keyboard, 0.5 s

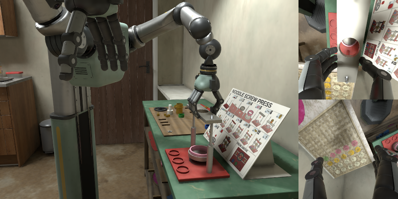R -98 29 401, 0 100 0, 33 0 94, 126, tips 0 -75 145, 23 74 147, 0 74 147, -23 74 147. L 212 237 820, -2 100 3, 99 1 13, 53, tips 0 36 144, 23 -34 147, 0 -34 147, -23 -34 146. Base. Camera 469, 0 22 98, 100 1 0

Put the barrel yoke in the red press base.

L> f55 x15 thumb 0 3 2 index 0 -2 1 middle 0 -1 0 ring 0 -2 1
